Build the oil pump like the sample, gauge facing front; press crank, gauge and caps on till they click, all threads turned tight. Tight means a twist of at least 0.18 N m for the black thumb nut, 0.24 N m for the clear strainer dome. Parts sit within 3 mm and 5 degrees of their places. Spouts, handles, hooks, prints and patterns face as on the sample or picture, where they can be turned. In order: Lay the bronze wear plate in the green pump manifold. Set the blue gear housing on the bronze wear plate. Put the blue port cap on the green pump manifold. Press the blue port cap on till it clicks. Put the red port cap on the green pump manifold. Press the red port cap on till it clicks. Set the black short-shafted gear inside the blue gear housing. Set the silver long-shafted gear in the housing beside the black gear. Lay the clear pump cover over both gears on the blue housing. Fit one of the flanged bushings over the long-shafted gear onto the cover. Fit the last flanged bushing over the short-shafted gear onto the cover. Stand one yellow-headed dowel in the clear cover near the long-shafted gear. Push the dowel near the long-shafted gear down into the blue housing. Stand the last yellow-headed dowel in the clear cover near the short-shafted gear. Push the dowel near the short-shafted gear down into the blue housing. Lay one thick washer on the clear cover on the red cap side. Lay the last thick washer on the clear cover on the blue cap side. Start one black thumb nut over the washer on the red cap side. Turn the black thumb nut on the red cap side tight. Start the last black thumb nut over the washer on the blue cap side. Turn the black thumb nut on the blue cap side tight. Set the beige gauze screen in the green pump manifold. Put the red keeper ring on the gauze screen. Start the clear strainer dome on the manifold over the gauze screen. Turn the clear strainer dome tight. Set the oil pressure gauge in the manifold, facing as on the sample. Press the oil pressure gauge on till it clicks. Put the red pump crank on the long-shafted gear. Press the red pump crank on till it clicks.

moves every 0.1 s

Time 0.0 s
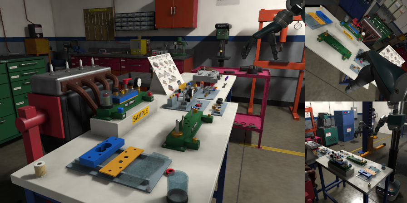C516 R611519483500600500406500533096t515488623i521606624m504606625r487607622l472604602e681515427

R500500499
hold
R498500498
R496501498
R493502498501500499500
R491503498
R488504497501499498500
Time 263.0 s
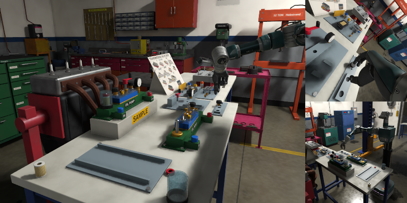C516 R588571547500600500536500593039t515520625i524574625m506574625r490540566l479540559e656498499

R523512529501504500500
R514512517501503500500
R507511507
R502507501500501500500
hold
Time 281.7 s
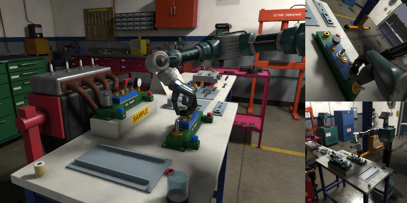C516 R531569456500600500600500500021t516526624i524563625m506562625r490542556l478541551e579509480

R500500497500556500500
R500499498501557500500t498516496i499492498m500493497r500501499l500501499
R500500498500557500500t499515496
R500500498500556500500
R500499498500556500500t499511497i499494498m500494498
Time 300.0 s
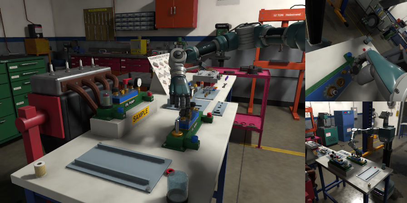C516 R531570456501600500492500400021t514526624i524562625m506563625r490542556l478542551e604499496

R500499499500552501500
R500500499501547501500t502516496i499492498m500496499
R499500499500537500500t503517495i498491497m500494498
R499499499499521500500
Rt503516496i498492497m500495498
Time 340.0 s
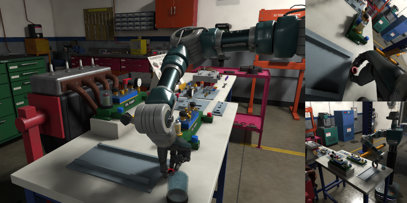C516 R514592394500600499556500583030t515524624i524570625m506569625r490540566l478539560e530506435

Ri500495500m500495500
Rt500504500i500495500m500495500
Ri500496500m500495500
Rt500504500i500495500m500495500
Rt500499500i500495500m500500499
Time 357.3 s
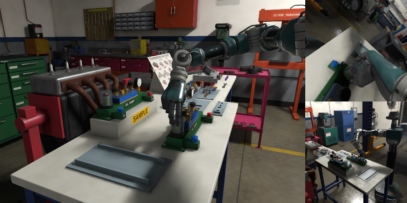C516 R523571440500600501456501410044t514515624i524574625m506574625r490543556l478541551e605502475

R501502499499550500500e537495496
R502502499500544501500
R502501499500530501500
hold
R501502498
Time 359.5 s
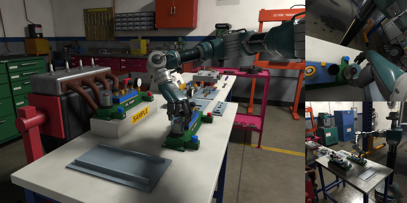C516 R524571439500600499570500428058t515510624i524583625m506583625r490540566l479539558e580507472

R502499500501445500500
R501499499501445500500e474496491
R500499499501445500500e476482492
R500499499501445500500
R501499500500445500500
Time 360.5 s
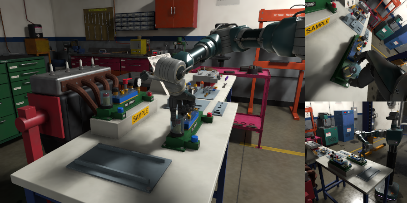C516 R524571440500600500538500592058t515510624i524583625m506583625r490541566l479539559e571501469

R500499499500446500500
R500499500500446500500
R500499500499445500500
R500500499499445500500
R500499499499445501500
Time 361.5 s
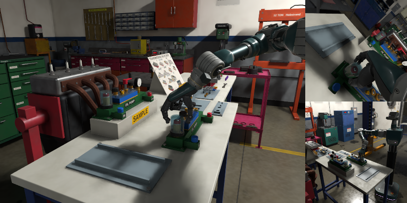C516 R524571440501600501400501510058t515510624i524583625m506583625r490541566l479539559e619501473

R499499500499474501500
R499499500499488501500
hold
hold
Rt500502500i500499500m500499500
Rt500505500i500495500m500495500
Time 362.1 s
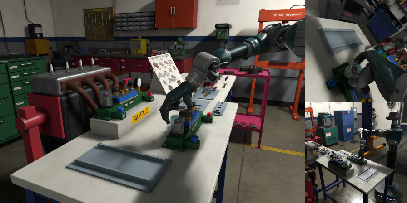C516 R523571440500600500401500486058t515511624i524583625m506583625r490541566l479539559e621501473

Rt500505500
Rt500505500i500495500m500495500
Rt500504500i500495500m500495500
Rt500504500i500495500m500499500
Rt500499500i500499500
Rt500506499i500498499m500497499
Rt501514498i499494499m500493498r500500497l500501498
Rt501521496i499490498m500489497l501500497
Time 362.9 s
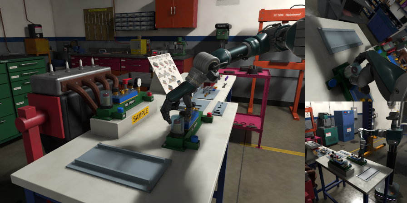C516 R523571440500600500401500486046t515516624i524576625m506577625r490541566l479539559e621501473

Rr500500497l501501497
R501499499501507500500t501520496i499490498m499489497r500500497l501501497
R501499499501517500500r500500497
R501500499500528500500r500500497l500500498
R501500499500537500500i499490499r500500497l500500498
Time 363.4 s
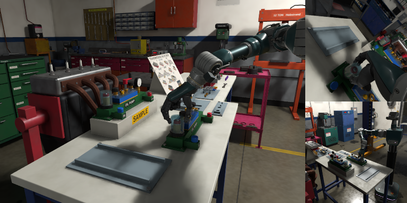C516 R523571440501600500400501508043t515518624i524575625m506577625r490541560l479540554e620501473

R501499499501543500500
R501499499501549500500r500501497l500501498
R501500499501553500500e446501505
R502500499501554500500
R502499499501554500500t502519496i498489498r499501499l500501499e439499496
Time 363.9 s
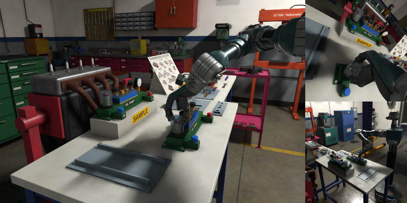C516 R523571440500600500441500581043t515518624i524576625m506577625r490541557l479541552e597502475

R502500499501554499500
R503499499501555499500
R503499499501555499500e459503489
R503499498501548500500e468495490
R503499498501528500500
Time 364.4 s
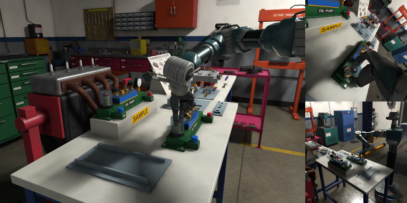C516 R523571440500600500531500595043t517518624i524576625m506576625r490542556l478542551e572502469

hold
Rt499520496m500490498r500501499
hold
R502499499499507499500e497496499
R503500498499527500500t497520496
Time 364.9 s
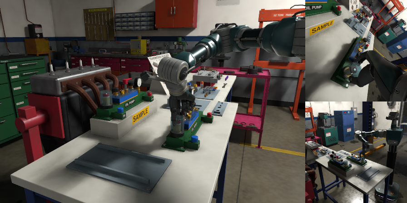C516 R523571440500600500543500590043t517518624i524576625m506576625r490543556l478542551e570501469

R503500498500546500500
R503500498501555500500
R503499498500550500500
R503499498500530500500
R503499498500511500500
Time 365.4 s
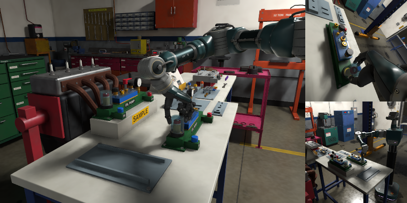C516 R524571440500600500594500535043t516517624i524575625m506575625r490543556l478542551e567503467

Re492475496
hold
R502500497499506500500e500498500
R502500497499527500500e500488501
R502500497500546500500
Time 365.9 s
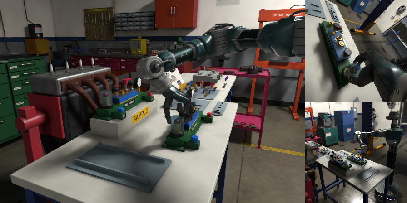C516 R524571440500600500598500519043t516517624i524575625m506575625r490543556l478542551e567501467

R502499497500556500500e515496507
R502499497500551500500t497521496i498491499m501491498
R502499497500530500500
hold
R501499497499502501500
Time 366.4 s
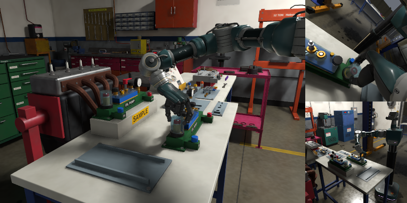C516 R524571440501600501589499455044t514516625i524573626m507575626r490543556l478542551e572501470

hold
hold
R501500497500518501500
R501500497500535501500
R501499497500529501500t500522495i499493498m499492497
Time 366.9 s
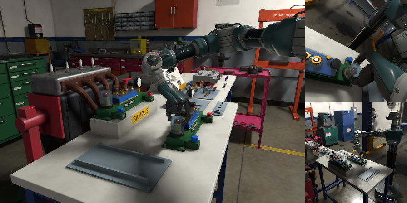C516 R524571440501600501580500440044t514516625i524573626m508575626r490543556l478542551e577501471

hold
Rt503522496
hold
R501499497499503501500
R501499498500519501500
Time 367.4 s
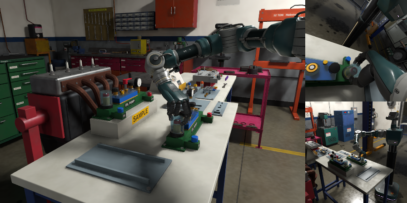C516 R524571440501600500567500426044t515515624i524573625m507574625r490543556l478542551e579501472

R500499498500534501500
R501499498500528501500
hold
hold
hold
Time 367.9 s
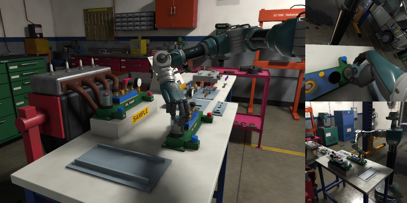C516 R524571440501600501539500408044t514515624i524573625m507574625r490543556l478542551e586502473

R500499498500519501500
R500499498500535501500
R501498498500529501500
hold
Rt504523496
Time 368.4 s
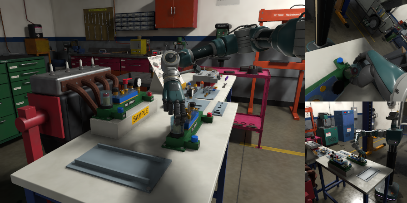C516 R524571440502600500505500400044t513515624i524573625m507575625r490543556l478542551e595502475

R500499498500500502500
hold
hold
R500499498500519501500
R500499499501536501500
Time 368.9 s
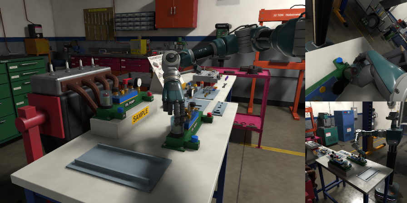C516 R523571440501600500496500400044t515515624i524573625m507574625r490543556l478542551e597502475

R501498499500529501500
R501498499500512501500
Rt505523496
hold
R500498498500503502500
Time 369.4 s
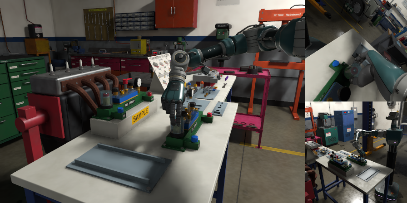C516 R524571440502600500470500405043t514516624i524574625m507575625r490543556l478542551e604502475

R500499498501519502500
R501499499501534501500
R501498498501527501500
R501498498500512502500
hold
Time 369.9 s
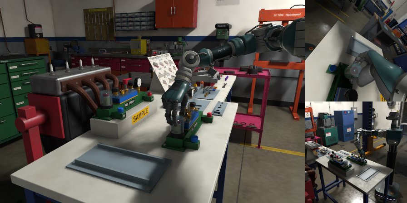C516 R524571440501600500440501420043t514517625i524574625m507576625r490543556l478542551e612501474

hold
R500499499501516501500
R501499499502533500500
R501498499501530501500
Rt504521495i498491498
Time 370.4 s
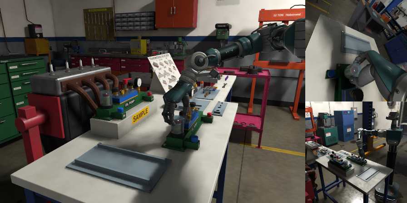C516 R524571440502600500418501443043t514517625i524575625m507576625r490543556l478542551e617501474

hold
hold
Rt503519496m499491498
R501498498501498501500t501509499i500496500m500496500
R501498498500495501500t499500500i501500500m501500500
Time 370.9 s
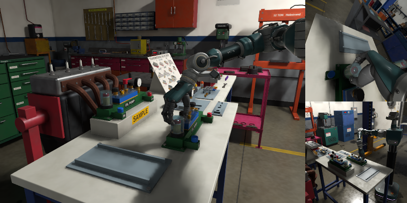C516 R523571440500600500417501445044t516517624i523575625m506576625r490543556l478542551e618500474

R501499498500491500500t499499500i500501500m501501500
R501499498500482500500t500499500i500502500m500502500
R501499498500471500500t500498500i500502500m500502500
R500499499500458500500t500496500i500504500m500504500
R500499499500449500500t499494500i500505500m500505500r500498504l500498504e459501504
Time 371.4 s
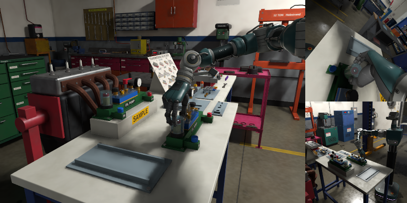C516 R524571440500600501446501416051t516513625i524578625m507579625r490543556l478542551e611501475

R500500498500444500500t499496500r500499504l500499503
R500500498500442500500t500499500r500498507l501498506
R501500499500442500500t500501500i500501500e446499496
R502499499500442500500r500500504l500500503
R502498500500442500500r500500502l500500502
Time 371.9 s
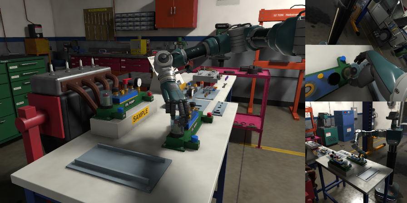C516 R523571439499600500544500410057t515511625i524582625m507583625r490540563l479539557e585501473

R502500499500442499500r500500502l500500502
R502500500501442499500e463496489
R502500500501442500500r500500502
R501499500501442500500r500500501
R501500500501442500500
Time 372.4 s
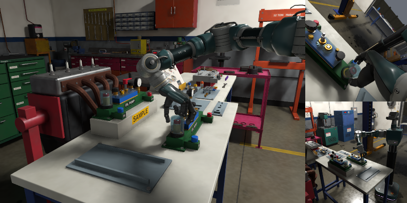C516 R524571439500600499600500492057t515511625i524582625m507583625r490540566l478539559e569500468

R501500500501442500500
R501500500500442500500
R501499500500443500500
R501499500500443500500
R500500499500443500500e512480504
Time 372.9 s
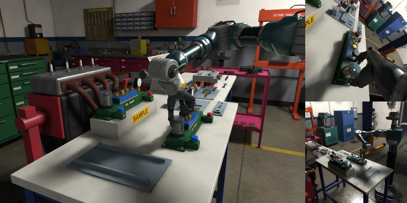C516 R524571440500600500557500582057t515511625i524582625m507583625r490540566l478539559e568499468

R500500499500443500500
R500499499500443500500
R501500500499443500500
R501500500499442500500
R501500499499442500500
